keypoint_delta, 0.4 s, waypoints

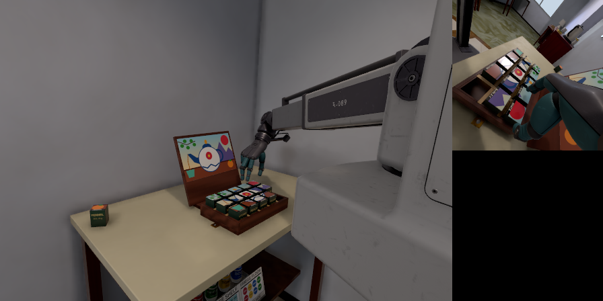R 119 301 922, -1 100 2, -70 0 -72, 78, tips 15 8 122, 24 97 121, 6 104 122, -9 32 78, -18 32 70. Base. Camera 390, 1 22 98, 100 -4 0

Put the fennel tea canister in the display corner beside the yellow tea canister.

R448442475492500492509501509t500500500i500491502m500484502r500500500l500500500
